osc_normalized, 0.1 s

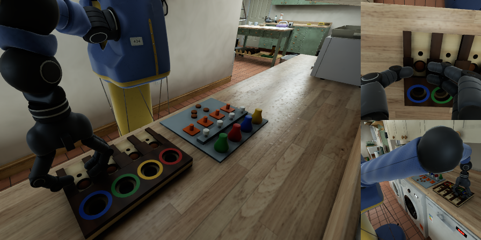R 718 -546 960, -1 1 -100, -4 100 1, 29, tips 0 -28 159, 15 23 160, -15 24 160. Camera 1089 -551 1310, -63 55 -54, 65 76 1

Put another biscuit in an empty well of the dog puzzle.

[-0.014, 0.114, 0.015, -0.004, -0.005, 0.006, 0.54, 0.000, 0.000, 0.000, 0.000, 0.000, 0.000, 0.000, 0.000, 0.000]
